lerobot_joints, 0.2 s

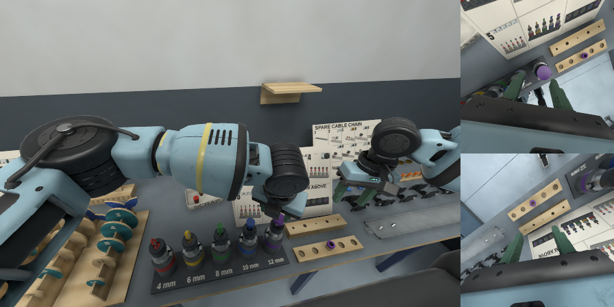R joints 116 84 -102 124 95 -94 58, 325 -408 235, 0 1 -100, 33 94 1, 58. L joints 110 -11 -96 93 87 -74 66, 329 -181 228, 21 -18 -96, -64 -77 1, 52. Torso joints 513. Base. Head -10 36. Camera 104 -16 605, 80 -15 -58, -18 -98 0
{"right_j1.pos": 116.4, "right_j2.pos": 84.5, "right_j3.pos": -101.8, "right_j4.pos": 123.7, "right_j5.pos": 95.1, "right_j6.pos": -93.7, "right_j7.pos": 58.3, "right_grip.pos": 53, "left_j1.pos": 110.1, "left_j2.pos": -10.8, "left_j3.pos": -95.8, "left_j4.pos": 93.1, "left_j5.pos": 86.5, "left_j6.pos": -74.2, "left_j7.pos": 65.7, "left_grip.pos": 47, "t1.pos": 513.3, "forward.pos": 0.0, "left.pos": 0.0, "turn_left.pos": 0.0, "pan.pos": -10.3, "tilt.pos": 35.5}

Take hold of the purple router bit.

{"right_j1.pos": 116.4, "right_j2.pos": 84.4, "right_j3.pos": -101.8, "right_j4.pos": 123.7, "right_j5.pos": 95.1, "right_j6.pos": -93.7, "right_j7.pos": 58.4, "right_grip.pos": 53, "left_j1.pos": 109.8, "left_j2.pos": -13.6, "left_j3.pos": -95.8, "left_j4.pos": 90.4, "left_j5.pos": 84.7, "left_j6.pos": -73.1, "left_j7.pos": 61.0, "left_grip.pos": 47, "t1.pos": 513.3, "forward.pos": 0.0, "left.pos": 0.1, "turn_left.pos": 0.0, "pan.pos": -10.3, "tilt.pos": 35.5}
